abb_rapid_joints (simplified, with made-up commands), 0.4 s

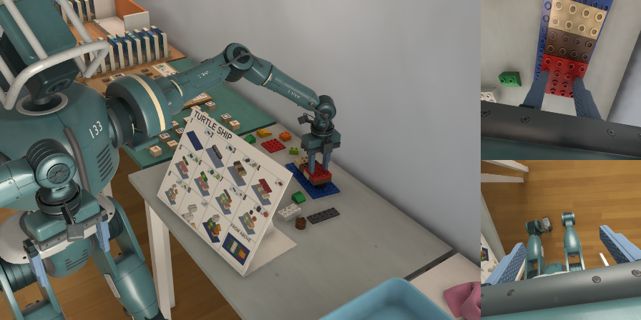R joints 116 40 -87 120 -62 97 -98, 329 -129 1111, 0 1 -100, 0 -100 -1, 110. L joints 47 99 -89 61 -61 58 113, 198 735 827, 1 0 -100, 35 94 1, 38. Torso joints 386. Base. Camera 1014 -389 1795, -59 57 -57, 69 72 1
T_ROB_R: MoveAbsJ [116.4,40.5,-86.6,120.3,-62.0,97.1,-97.8], v10, fine, tool0;
T_ROB_R: g_MoveTo 110.0;
T_ROB_L: MoveAbsJ [47.0,98.8,-88.8,60.8,-60.6,58.2,113.1], v10, fine, tool0;
T_ROB_L: g_MoveTo 38.0;
Set_torso [385.8];
Set_base [0.0,0.0,0.0];

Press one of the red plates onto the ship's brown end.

T_ROB_R: MoveAbsJ [116.7,39.0,-86.6,119.2,-61.7,97.4,-97.4], v20, fine, tool0;
T_ROB_L: MoveAbsJ [46.3,95.5,-90.9,57.3,-58.5,57.4,111.5], v40, fine, tool0;
Set_torso [384.1];
Set_base [0.0,0.1,0.0];
